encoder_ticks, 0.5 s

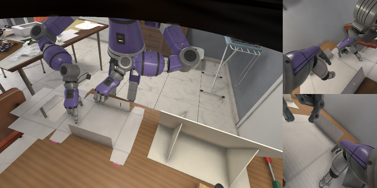R joints 60 43 -79 104 21 -50 60, 452 -92 11, -1 7 -100, 95 30 1, 73, tips 15 -14 122, 15 104 124, 6 43 75, -10 40 66. L joints 66 44 -82 123 17 -58 66, 417 27 106, 8 -17 -98, -90 40 -15, 15, tips 15 -26 124, 16 -68 125, 6 -44 74, -10 -40 66. Torso joints 493. Base. Camera 874 281 607, -75 -10 -66, -21 97 10
2730,2538,1150,3230,2291,1476,2726,73,15,-14,122,15,104,124,6,43,75,-10,40,66,2801,2553,1120,3445,2245,1390,2802,15,15,-26,124,16,-68,125,6,-44,74,-10,-40,66,493,0,0,2048

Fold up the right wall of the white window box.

2736,2539,1156,3252,2299,1451,2725,59,19,-7,123,16,92,127,6,43,75,-10,40,66,2847,2589,1125,3392,2338,1453,2730,15,15,-25,125,15,-68,126,6,-44,74,-10,-40,66,493,0,0,2048
